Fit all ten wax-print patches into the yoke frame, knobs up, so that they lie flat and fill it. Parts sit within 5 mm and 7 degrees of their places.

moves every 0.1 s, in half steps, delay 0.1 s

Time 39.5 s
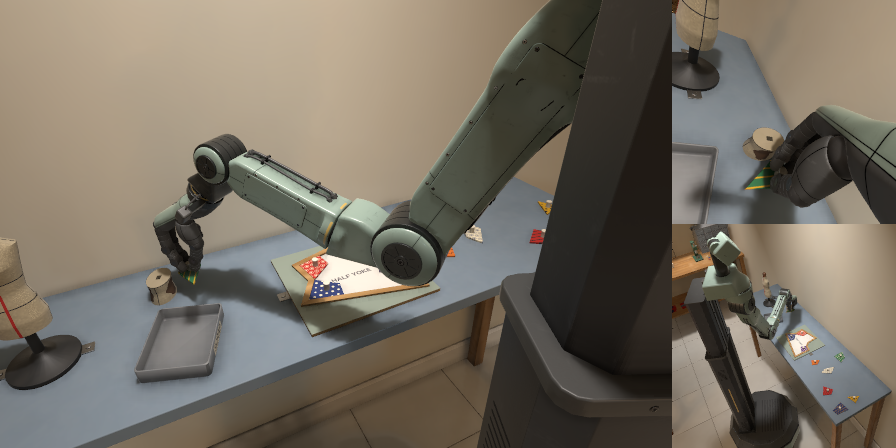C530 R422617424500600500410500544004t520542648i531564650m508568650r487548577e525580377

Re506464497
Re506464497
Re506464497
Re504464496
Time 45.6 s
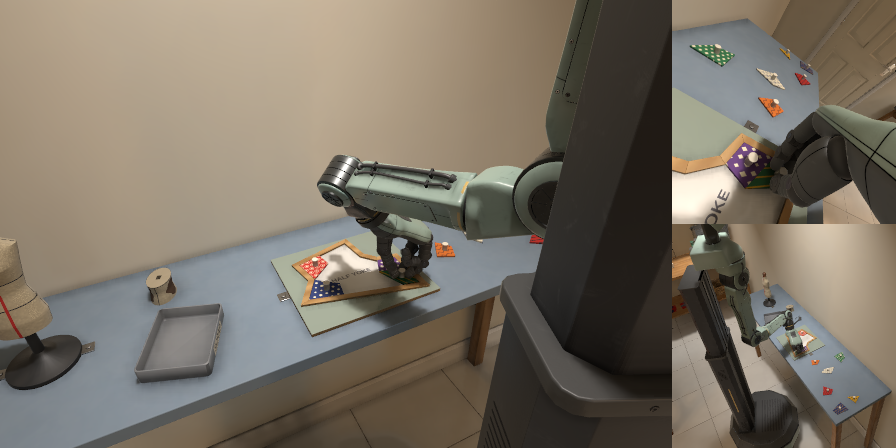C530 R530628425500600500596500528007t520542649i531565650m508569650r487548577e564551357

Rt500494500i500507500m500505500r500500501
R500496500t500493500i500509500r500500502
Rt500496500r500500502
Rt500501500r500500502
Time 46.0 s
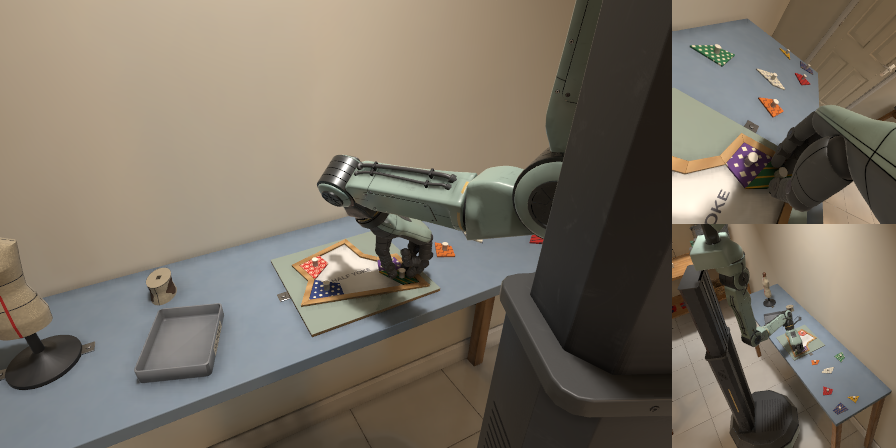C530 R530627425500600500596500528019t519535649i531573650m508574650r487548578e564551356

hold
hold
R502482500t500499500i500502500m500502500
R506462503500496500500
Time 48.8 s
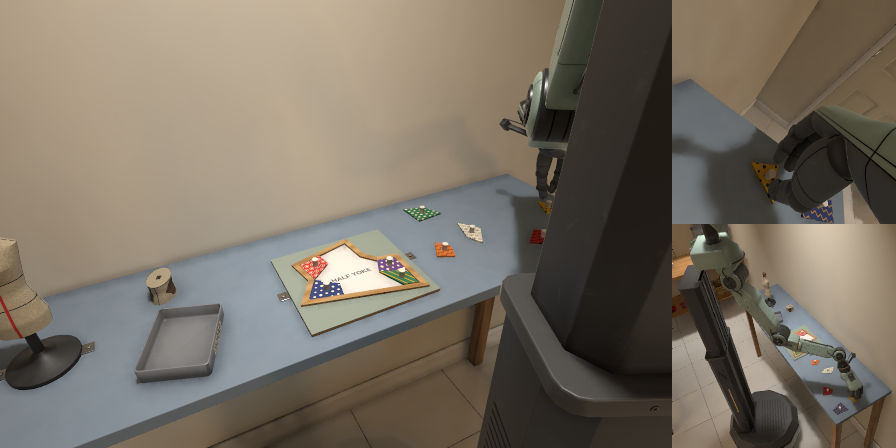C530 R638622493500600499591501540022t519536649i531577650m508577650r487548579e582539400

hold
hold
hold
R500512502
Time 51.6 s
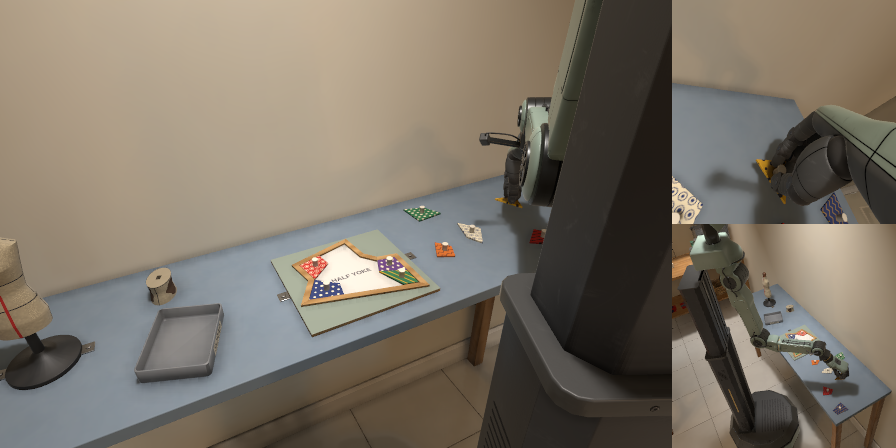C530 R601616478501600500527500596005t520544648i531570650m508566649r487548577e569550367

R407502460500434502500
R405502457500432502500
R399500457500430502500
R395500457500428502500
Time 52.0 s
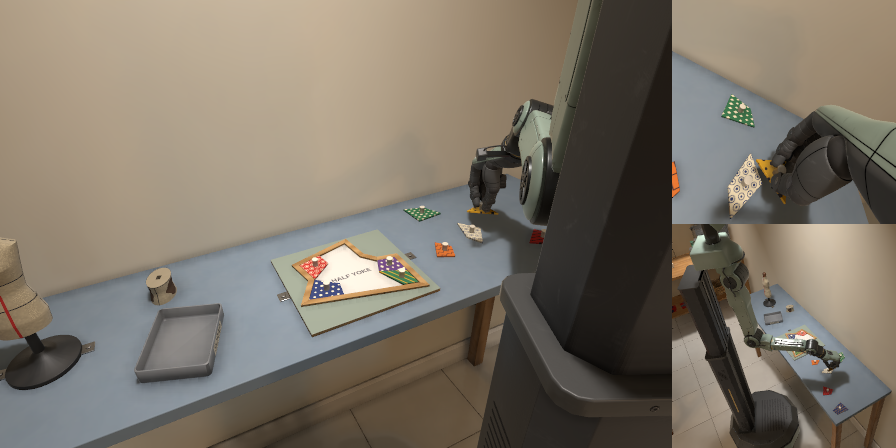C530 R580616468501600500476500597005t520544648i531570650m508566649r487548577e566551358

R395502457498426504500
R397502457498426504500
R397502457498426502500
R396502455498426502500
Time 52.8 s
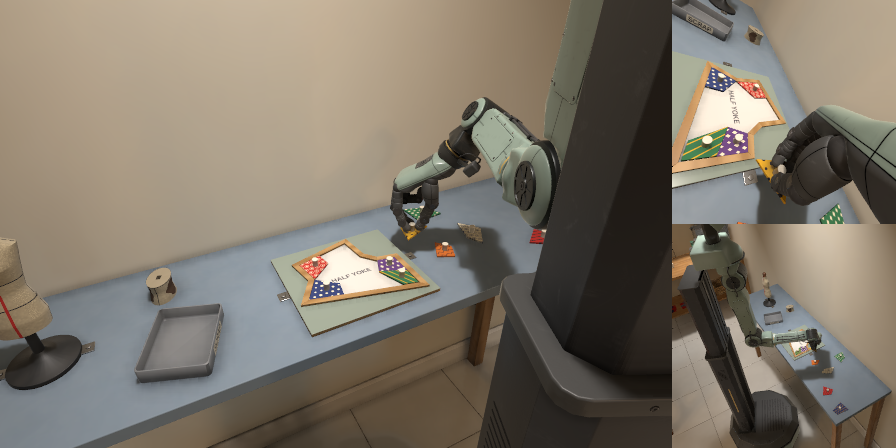C530 R538616450501600500404501528005t520544648i531570650m508566649r487548577e565551360

R395502457500426502500
R396500455498428504500
R396500455498428502500
R399502459498430502500
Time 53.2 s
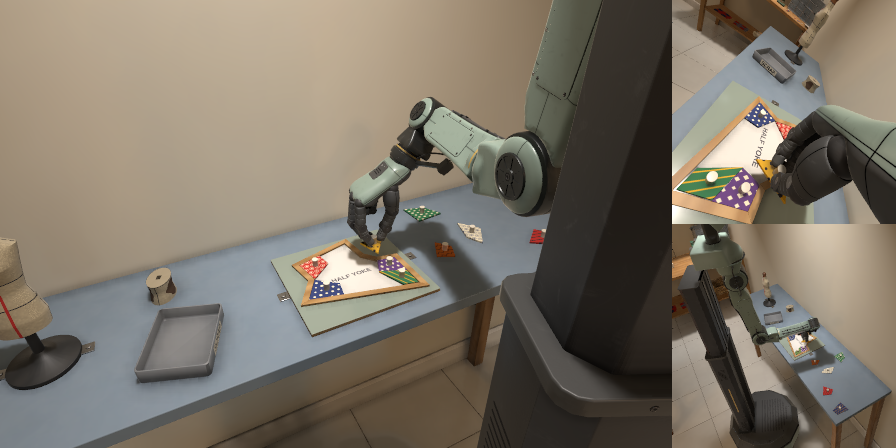C530 R512616439501600501406501467005t520544648i531570650m508566649r487548577e561550371

R407508462498436502500
R421516467498444502500
R438526474498458502500
R459532482498472502500
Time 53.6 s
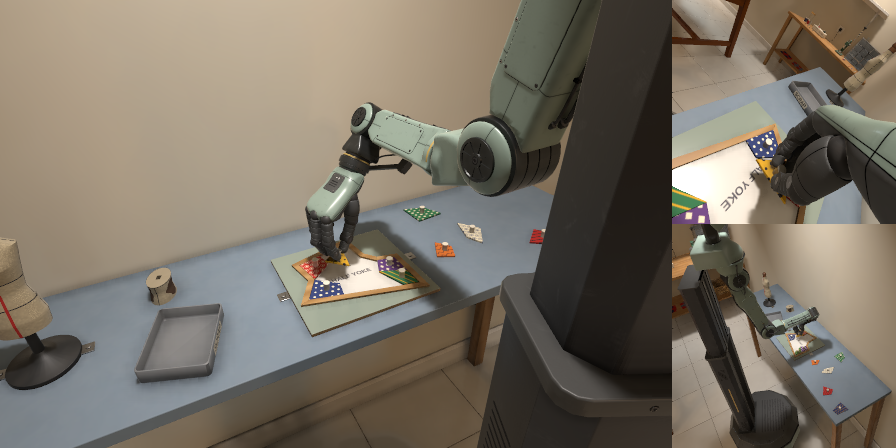C530 R495620431501600500427501431005t520544648i531570650m508566649r487548577e552547381

R481530490498486502500
R494522497500494502500
hold
R500502498
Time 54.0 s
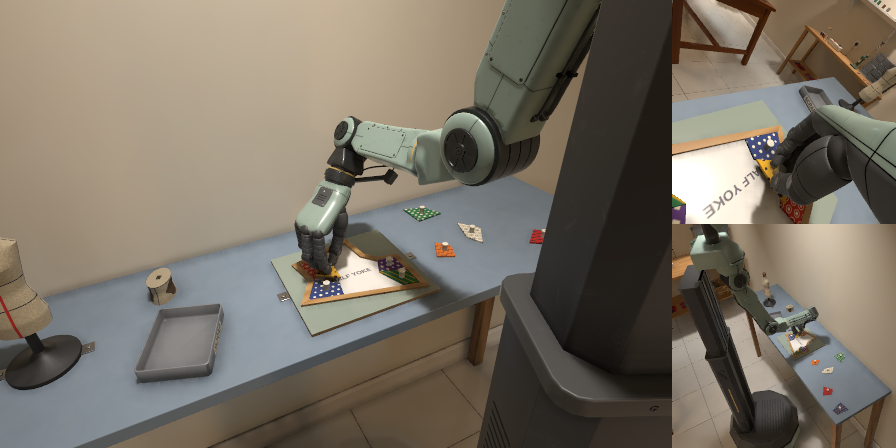C530 R492625430500600500432500426005t520544648i531570650m508566649r487548577e550546384

hold
hold
R500504500500506500500
R500510500500510500500
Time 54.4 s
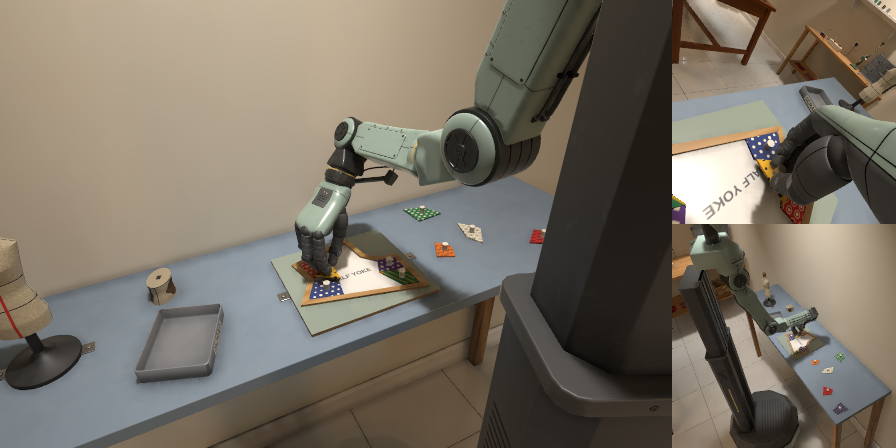C530 R492625430500600500432500427005t520544648i531570650m508566649r487548577e550546383

R500510500
R500508500
R498506500
R496506500t500499500i500501500
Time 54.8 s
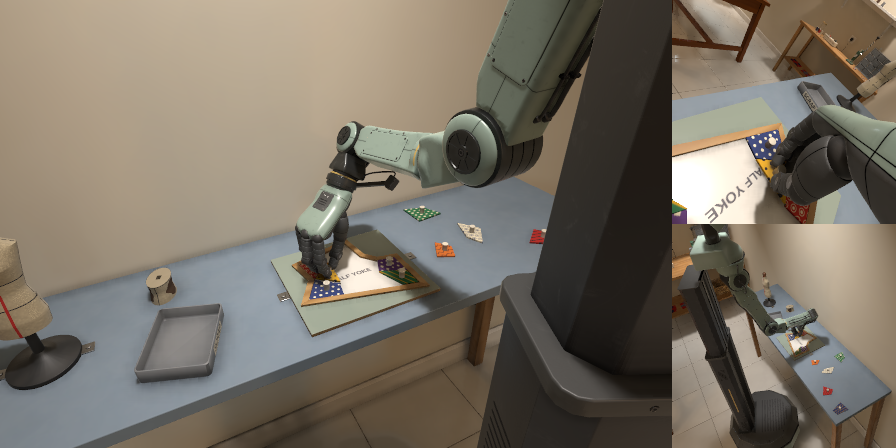C530 R492627430500600500429500429005t520544648i531570650m508566649r487548577e550546383

Rm500501500
R500502500t500498500i500502500m500502500
Rm500502500
R500500500t500497500i500503500m500504500
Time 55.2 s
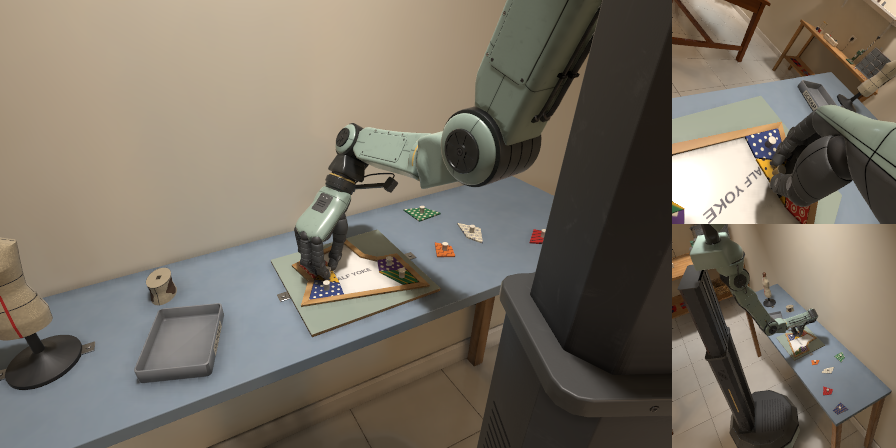C530 R492628430500600500429500429008t519543648i531571650m508567649r487548577e550546383

R500498500t500496500i500504500m500504500
R500496500m500506500r500500501
Ri500501500r500500502
Rt500499500r500500502
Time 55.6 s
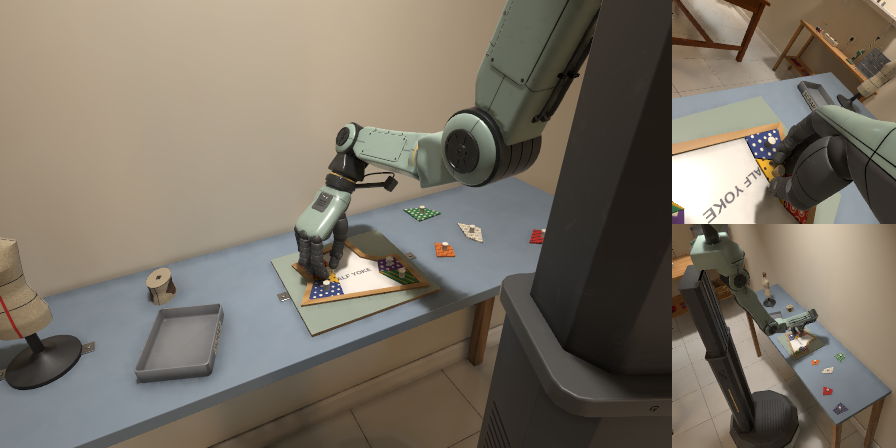C530 R492627430500600500429500429017t519539648i531575650m508574649r487548578e550546383

Rr500500502
hold
R500496500t500497500i500502500m500502500
R500482500
R506466503500502500500i500501500
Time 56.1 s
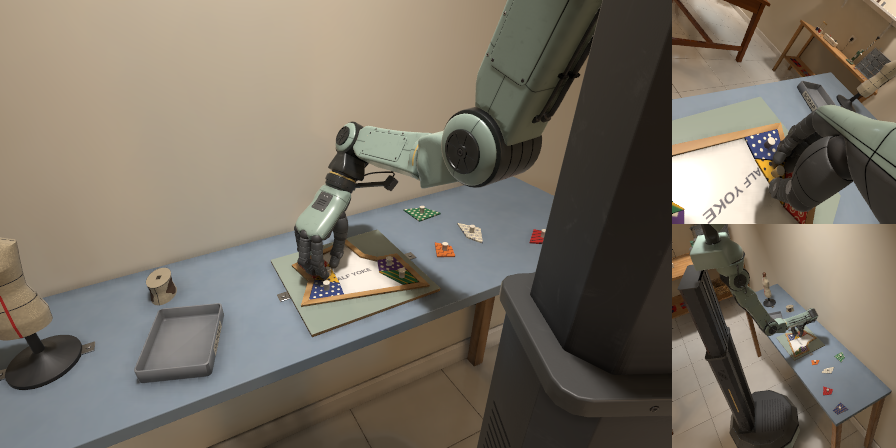C530 R492625430500600500429500429021t519536648i531576650m508576649r487548579e550546383

R527458510500506500500
R550458521500510500500
R579470533500516500500
R603484543498522500500
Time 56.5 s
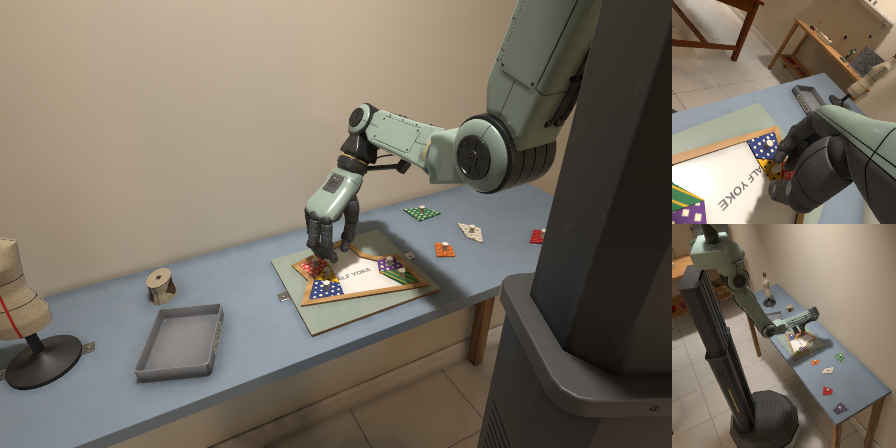C530 R502617434500600500424500435022t519536648i531576650m508576649r487548579e555548379

R612494548498522500500
R614500548500522498500
R616502548500524496500
R616502548500524498500
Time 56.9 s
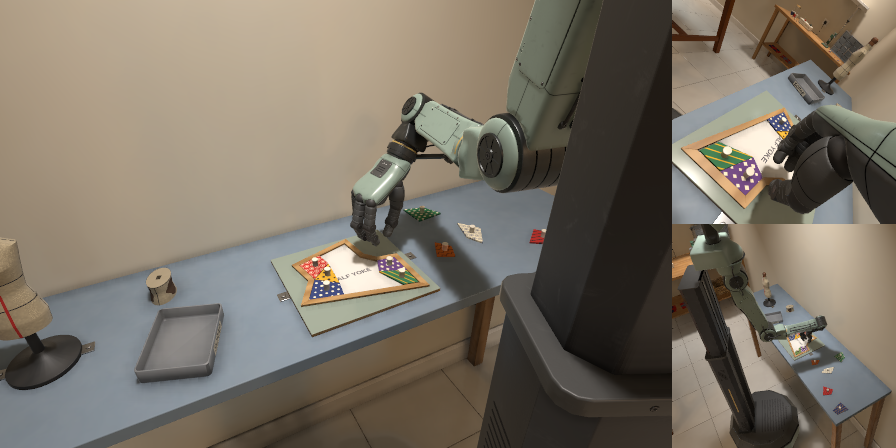C530 R524616443499600500415499448022t519535648i531576650m508576649r487548579e561548380

R616500550500524498500
R616500548500524496500
R618502549500522496500
R614504548500522498500
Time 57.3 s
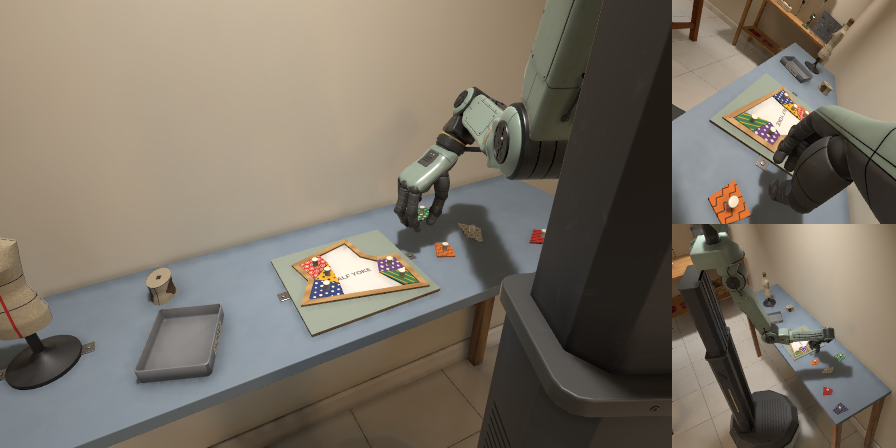C530 R552616455499600500406499466022t519535648i531576650m508576649r487548579e569546387

R608508548500522498500
R599514543500520498500
R581520533500516498500
R564522526500512496500
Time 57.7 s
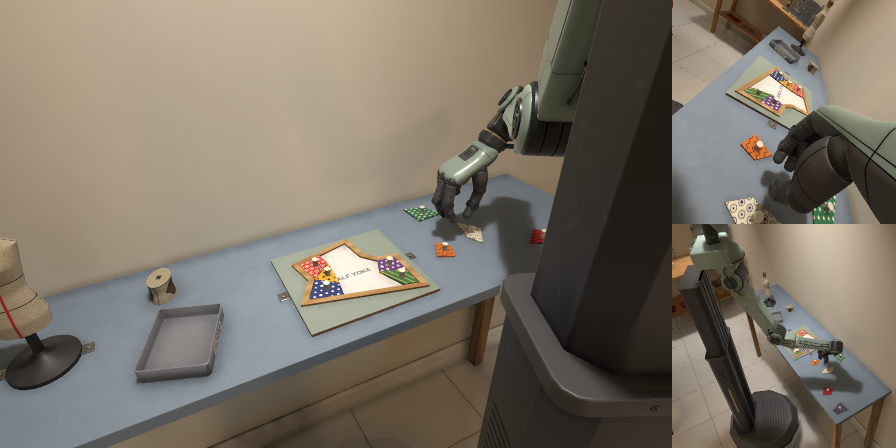C530 R573619464499600499402499480022t519535648i531576650m508576649r487548579e578542397

R545518518500510496500
R529512513502506498500
R514506505
hold
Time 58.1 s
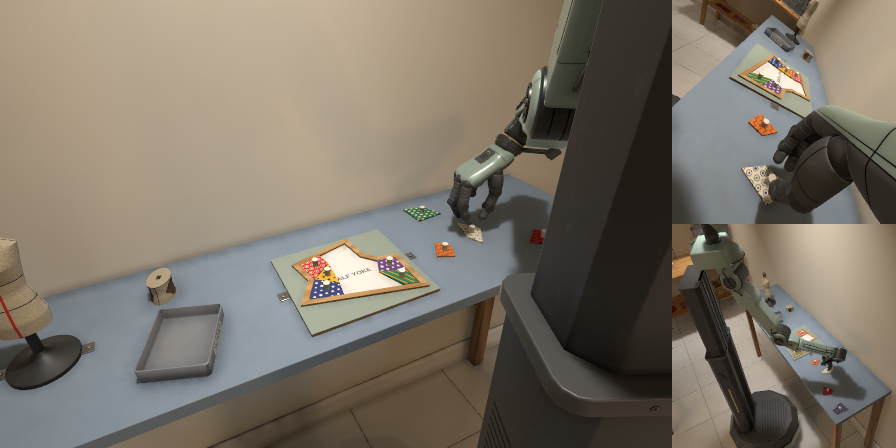C530 R580622467500600500401500485022t519535648i531576650m508576649r487548579e582540400

R500500500
hold
R498498500
R491488493
R479476484
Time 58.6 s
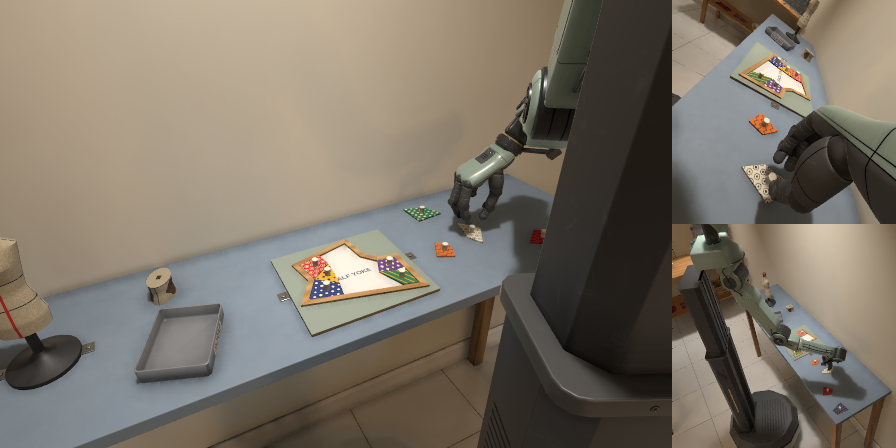C530 R580621467500600500401500485022t519535648i531576650m508576649r487548579e581540399

R459474464
R437478446
R420488433
R412496426
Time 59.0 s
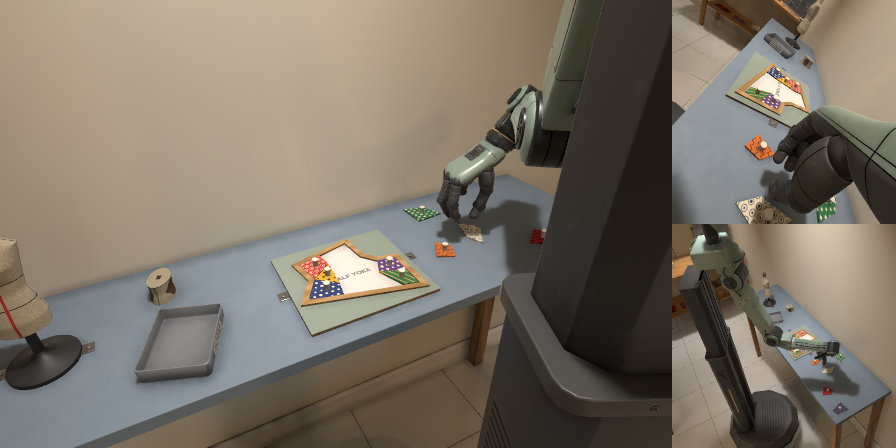C530 R567616456501600500401501485022t519535648i531576650m508576649r487548579e573547384

R409500422
R409504422
R414510426
R423516435
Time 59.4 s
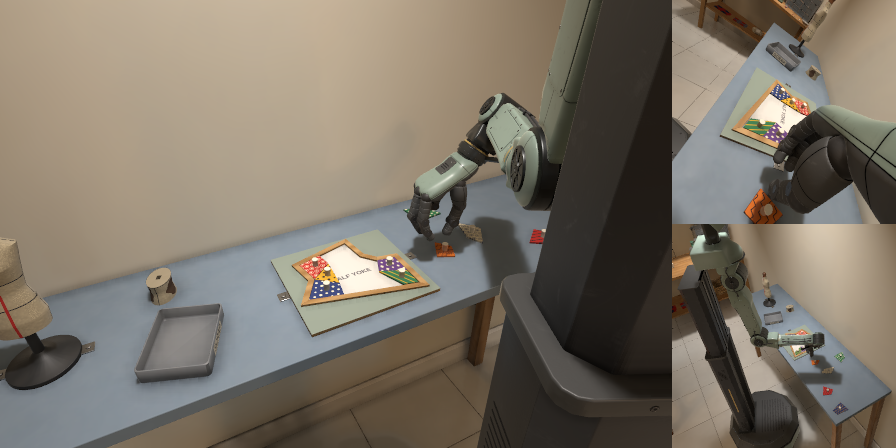C530 R550617441501600500401501485022t519535648i531576650m508576649r487548579e567550369

R437520446
R452522458
R466520471
R478514482
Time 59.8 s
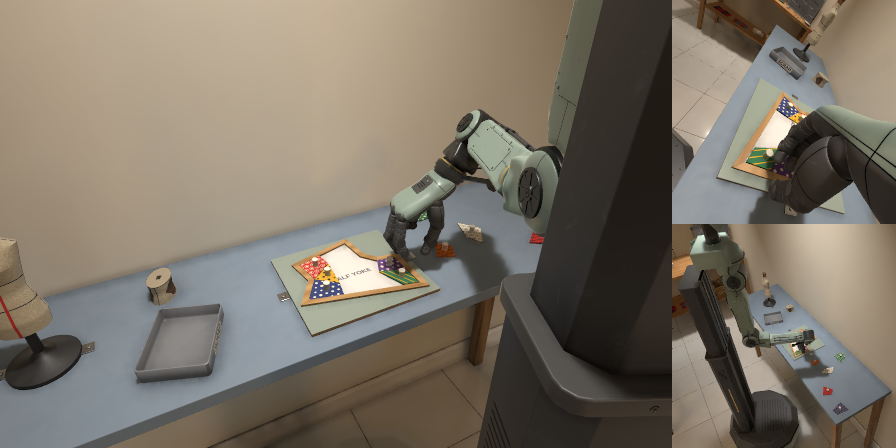C530 R536621430501600500401501485022t519535648i531576650m508576649r487548579e565551355

R489506491
hold
hold
hold
R500500500500484500500
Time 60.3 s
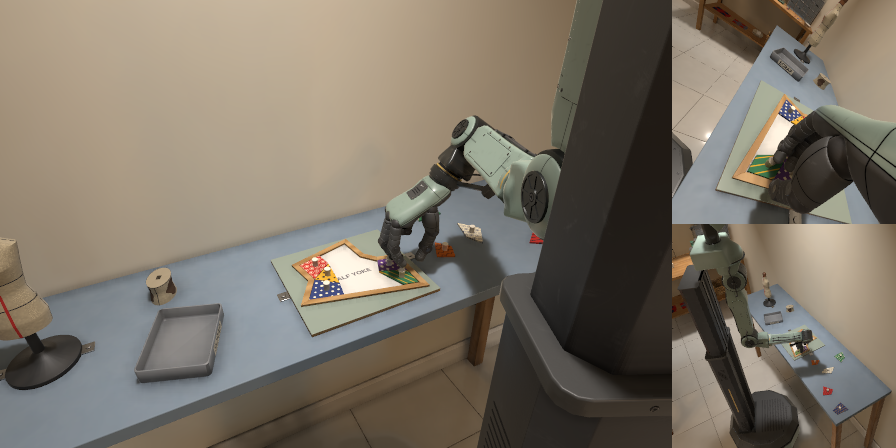C530 R535622429500600500401500485022t519535648i531576650m508576649r487548579e565551354

R498500500500468500500
R498500502498466500500
R498502500498472500500
R498500500500484500500
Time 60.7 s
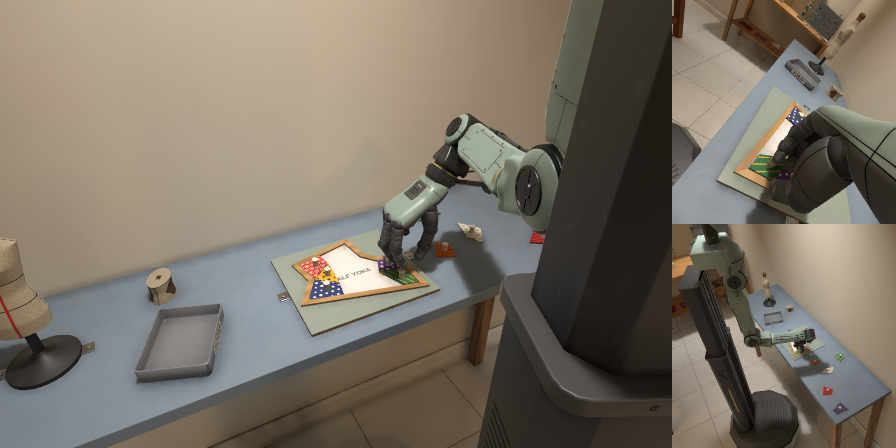C530 R535622428500600500406500467022t519535648i531576650m508576649r487548579e565551359

R500498500500494500500
hold
hold
R489502491500506500500
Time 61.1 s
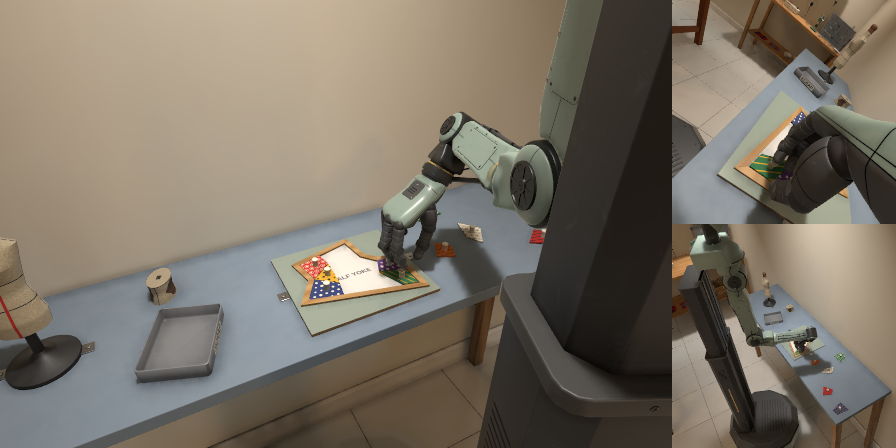C530 R534622428500600500408500460022t519535648i531576650m508576649r487548579e565551361

R480502482500512500500
R478500480500512500500
R481498482500510500500
R489498491
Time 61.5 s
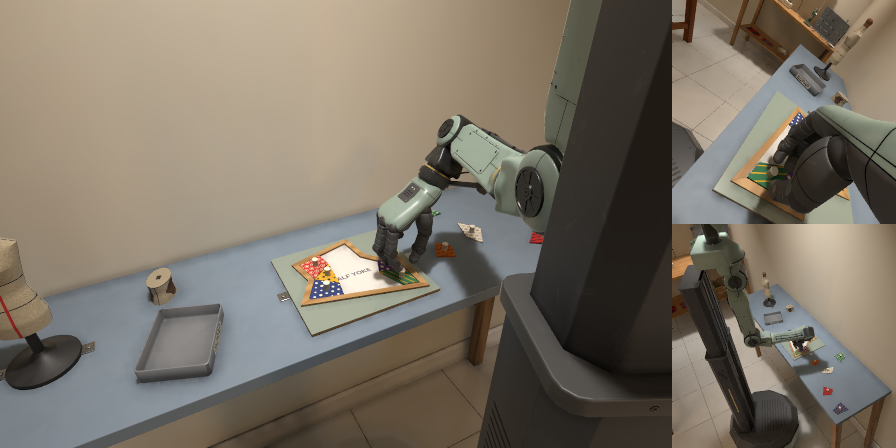C530 R531622425501600500406500467022t519535648i531576650m508576649r487548579e565551355

hold
R500502502500500502500
hold
R500502500
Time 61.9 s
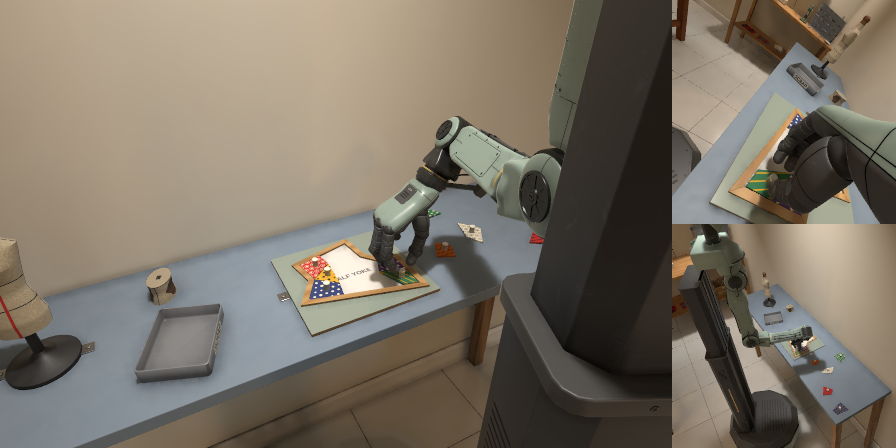C530 R530622425500600500405500468022t519535648i531576650m508576649r487548579e565551355

R502512500
R504522500t500501500i500499500m500499500
R504526500m499500500
R502526500m499500500r500500499
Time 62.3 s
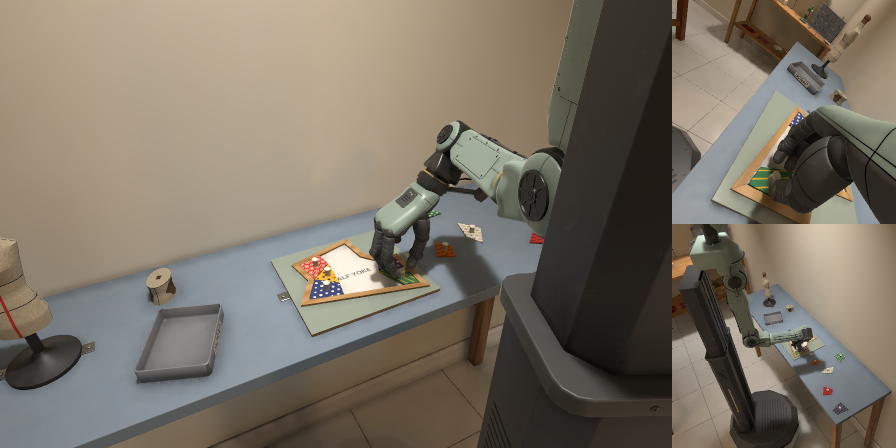C530 R530626425500600500405500468021t519536648i531576650m508576649r487548579e565551356

R500520500t500502500i500498500m500498500r500500501
R500514498t500504500i500496500m501496500
Ri500496500r500500501
Ri500495500m500496500
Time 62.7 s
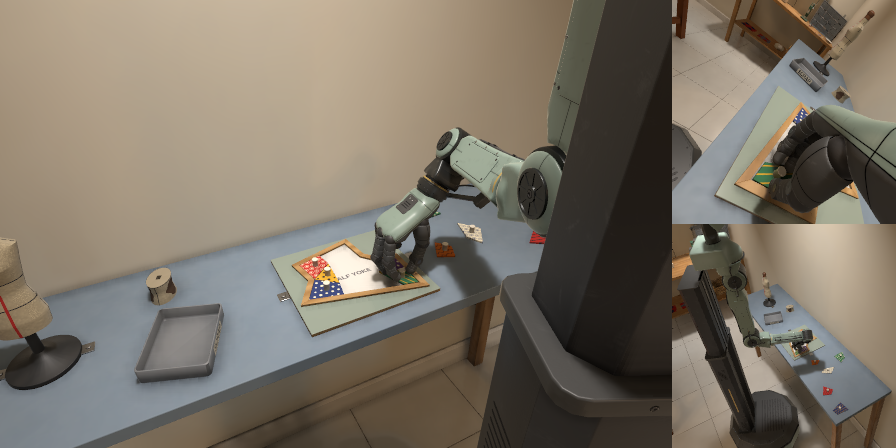C530 R531628425500600500405501468016t520538648i531573650m508573649r487548580e565551356

Rt500503500i500495500m500496500
Rt500504500i499500500m500496500
Ri500501499m500496500
Rt500505500m500496500
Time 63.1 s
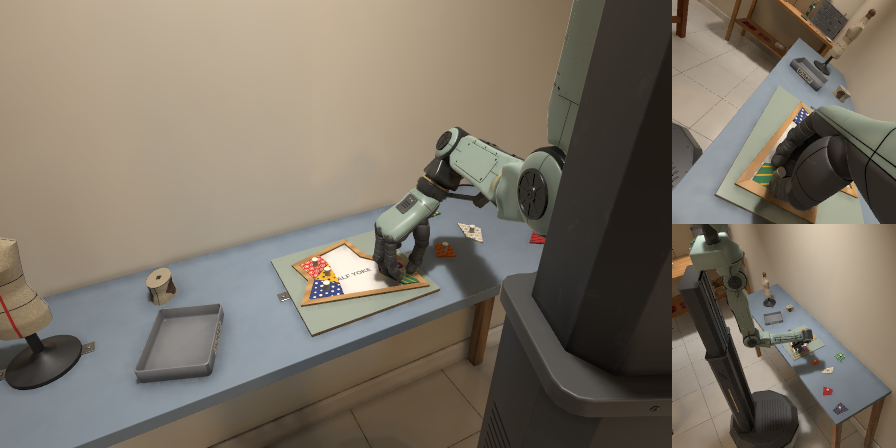C530 R531628425501600500405501468013t520538649i531571650m508569649r487548580e565551356

Rt500506500m500496500
Ri500501501m500495501
R498508496t499507499m500496500
R498490496t499508499i500501500
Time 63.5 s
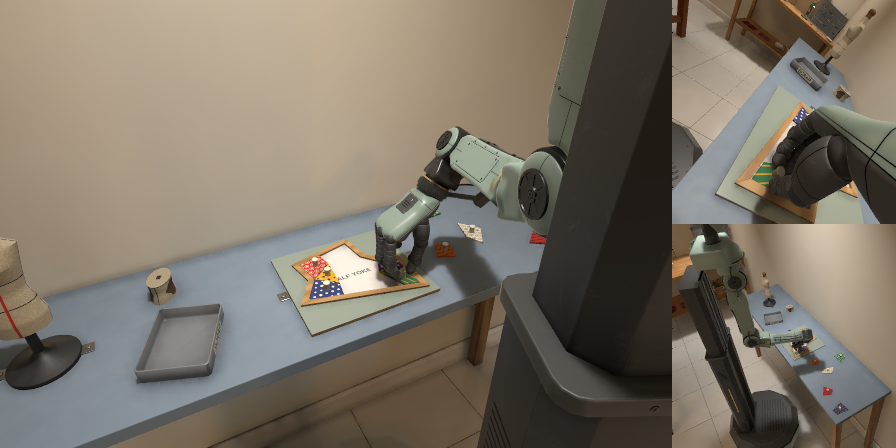C530 R531628425501600500405501468009t520540650i531572650m508563650r487548580e565551356

R500480498t500504499i500498499
R506486499500502502500r500500498
R508496497t500501500i499497500m500498500r500500497
hold
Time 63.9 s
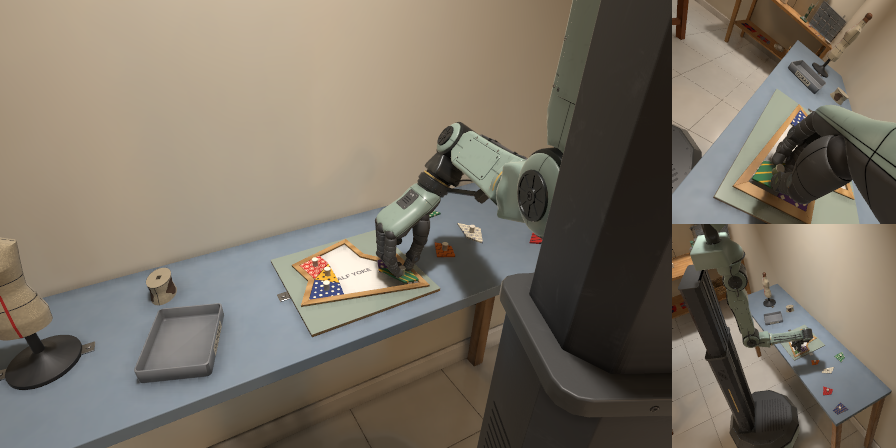C530 R531625424500600500405500469004t519544649i531572650m508562650r487548579e565551355

Rm500499500
Rt500503499
Rr500500499
R498498502
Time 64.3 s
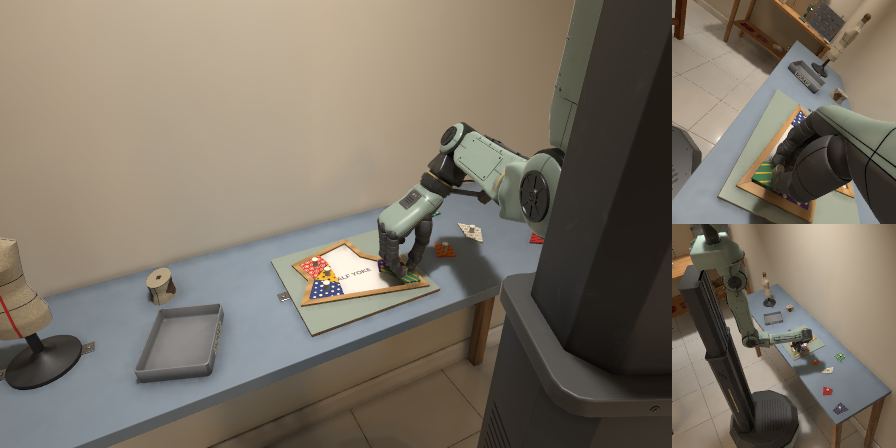C530 R531625424500600500405500469002t519545649i530571650m508560650r487548577e565551355

R497494506500496500500
R497496508
R498504504
R498508500
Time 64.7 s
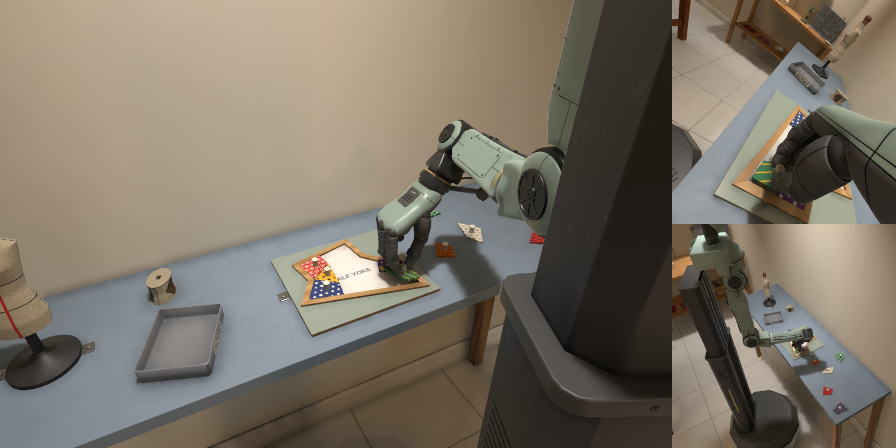C530 R531624425500600500405500467002t519545649i530571650m508560650r487548576e565551356

R500510500
R502508500t500501500i500499500
R504506502t500501500i500499500
R502504502t500499500i500501500m500501500
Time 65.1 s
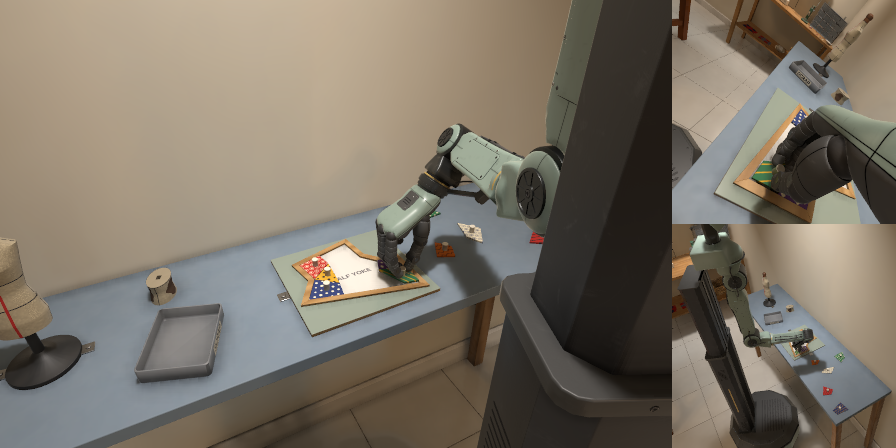C530 R531626425500600500405500467003t519545649i531572651m508560650r487548576e565551357

R502504502
R500502500t500498500i500502500m500502500
Rm500502500
R500498500t500495500i500505500m500505500
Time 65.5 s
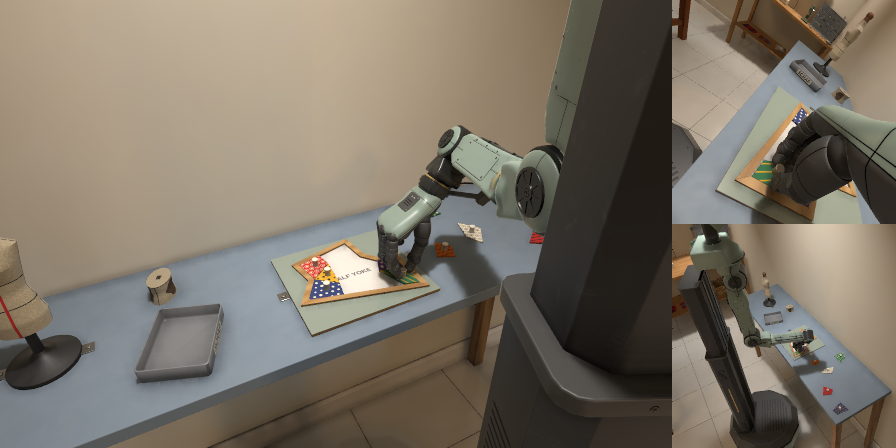C530 R531627426500600500405500467006t519543649i531573651m508562650r487548576e565551357

R500496500t500494500i500506500m500510500r500500502
Rt501496500i500504499m500511500
Ri500500499r500500502
Ri500498500r500500502
